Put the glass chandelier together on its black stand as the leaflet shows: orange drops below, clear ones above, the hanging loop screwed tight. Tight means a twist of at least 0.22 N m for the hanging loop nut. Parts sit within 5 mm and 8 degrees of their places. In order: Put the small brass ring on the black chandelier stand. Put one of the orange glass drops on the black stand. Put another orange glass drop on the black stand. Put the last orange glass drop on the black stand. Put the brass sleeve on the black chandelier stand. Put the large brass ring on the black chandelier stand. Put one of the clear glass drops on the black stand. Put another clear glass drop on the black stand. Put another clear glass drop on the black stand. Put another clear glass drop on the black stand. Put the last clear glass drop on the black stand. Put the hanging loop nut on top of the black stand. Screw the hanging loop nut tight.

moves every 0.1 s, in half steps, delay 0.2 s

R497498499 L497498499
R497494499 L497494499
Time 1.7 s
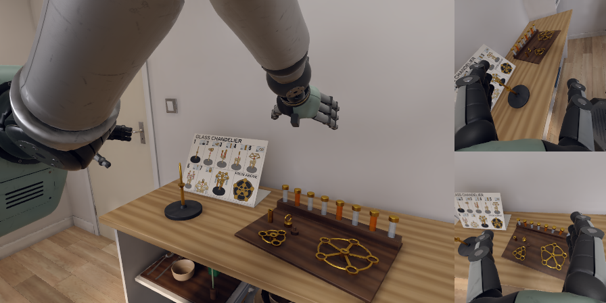C516 R543526421536543583592499460126t500425645i523574647m500574647r477574647e490476293 L404554462593538500482544412126t500576645i523426647m500426647r477426647e279569446

R498482497e500484500 L499484498e500486500
R498466497e500468500 L499468498e501470497
R498454497e501458502 L498454497e500458500
R496448498e498456501 L496448498e502452506
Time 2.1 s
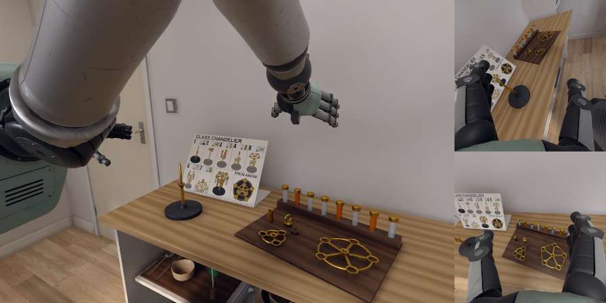C516 R543521421536543583592499460126t500425645i523574647m500574647r477574647e490473293 L404549462593538500482544412126t500576645i523426647m500426647r477426647e279565446

R497448499e498456501 L497448499e502454506
R497452499e501458502 L497454499e502456503
R497458499e501460502 L499458498e500460500
R499460498e503460501 L499462498e501462497
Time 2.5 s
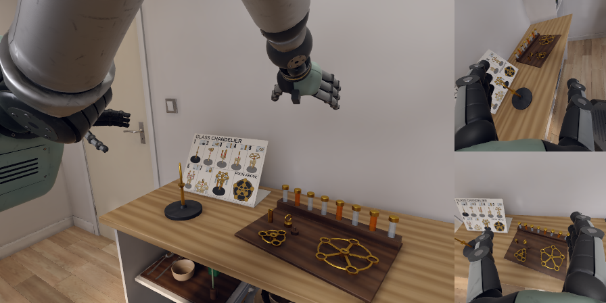C516 R543512421536543583592499460126t500425645i523574647m500574647r477574647e490463293 L404540462593538500482544412126t500576645i523426647m500426647r477426647e279555448

R498458497e503458501 L498458497e501460497
R498452497e501456502 L498454497e500456500
R496456498e501458502 L496458498e500458500
R497468499e505464504 L497468499e498466494
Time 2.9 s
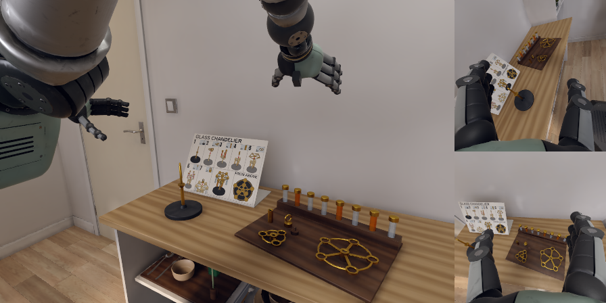C516 R543503421536543583592499460126t500425645i523574647m500574647r477574647e490454293 L404530462593538500482544412126t500576645i523426647m500426647r477426647e279546447

R497484499e507478503 L497484499e499480491
L499496498
hold
hold
